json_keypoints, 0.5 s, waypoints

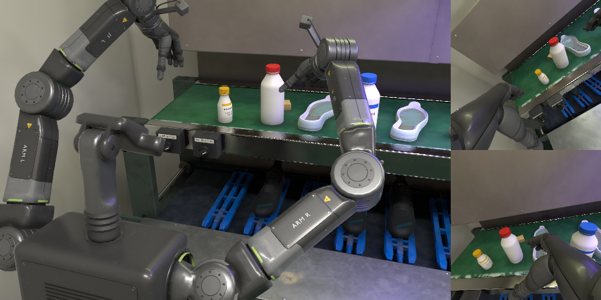R 615 -251 478, 20 71 -67, 96 -27 0, 96, tips 15 -12 123, 21 106 124, 4 106 125, -13 107 122, -28 104 102. L 502 52 530, 0 0 -100, -100 0 0, 96, tips 15 12 123, 21 -106 124, 4 -106 125, -13 -107 122, -28 -104 102. Camera -506 -449 854, 84 30 -45, 32 -95 -4
{"right": {"points": [591.0, -336.6, 559.3, 559.0, -235.4, 478.6, 670.7, -267.0, 478.2], "thumb": [15.0, -12.1, 123.1], "index": [21.1, 105.7, 124.2], "middle": [4.0, 106.3, 125.3], "ring": [-12.5, 106.7, 121.6], "little": [-28.1, 104.4, 102.2]}, "left": {"points": [502.2, 52.3, 650.3, 443.9, 52.4, 530.5, 559.9, 52.4, 530.2], "thumb": [15.1, 12.0, 123.1], "index": [21.1, -105.6, 124.2], "middle": [4.0, -106.2, 125.3], "ring": [-12.5, -106.9, 121.5], "little": [-28.1, -104.4, 102.2]}}

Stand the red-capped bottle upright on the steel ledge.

{"right": {"points": [660.7, -363.3, 494.1, 648.4, -240.0, 444.9, 755.8, -283.9, 444.8], "thumb": [14.9, -12.0, 123.1]}, "left": {"points": [501.9, 52.3, 650.4, 443.7, 52.2, 530.5, 559.7, 52.2, 530.4]}}
